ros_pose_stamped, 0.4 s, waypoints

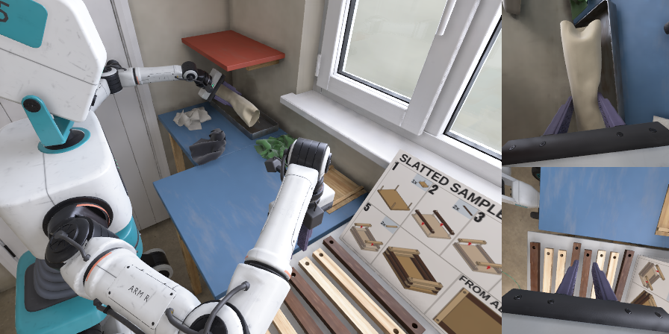R 429 -371 898, 0 0 -100, 100 1 0, 32. L 714 430 862, 76 0 -66, -66 0 -76, 54. Base. Camera 147 -648 1452, 40 66 -63, 85 -52 -1
right_pose: {position: {x: 0.4287, y: -0.3713, z: 0.8981}, orientation: {x: 0.704, y: 0.711, z: 0.000, w: 0.000}}
right_gripper: {position: 0.0321}
left_pose: {position: {x: 0.7141, y: 0.4296, z: 0.8620}, orientation: {x: -0.644, y: 0.643, z: -0.295, w: 0.293}}
left_gripper: {position: 0.0539}
base: {forward: 0.0000, left: 0.0000, turn_left: 0.000}

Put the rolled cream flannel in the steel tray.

right_pose: {position: {x: 0.4286, y: -0.3712, z: 0.8980}, orientation: {x: 0.705, y: 0.709, z: -0.003, w: -0.003}}
left_pose: {position: {x: 0.7314, y: 0.4295, z: 0.8594}, orientation: {x: -0.643, y: 0.641, z: -0.297, w: 0.296}}
left_gripper: {position: 0.0494}
base: {forward: 0.0001, left: 0.0000, turn_left: 0.000}
